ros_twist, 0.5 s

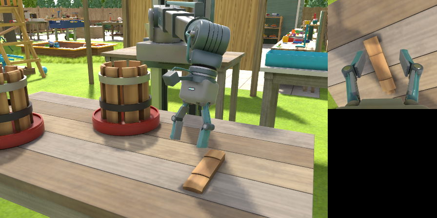R 933 451 100, 35 -7 -93, -36 -93 -7, 66. Base. Camera 1505 651 372, -86 -39 -32, -42 91 0

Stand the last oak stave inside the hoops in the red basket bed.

twist: {linear: {x: 0.056, y: 0.041, z: -0.076}, angular: {x: -0.11, y: -0.04, z: 0.52}}
gripper: {position: 0.066}
cmd_vel: {linear: {x: 0.000, y: 0.000}, angular: {z: 0.000}}
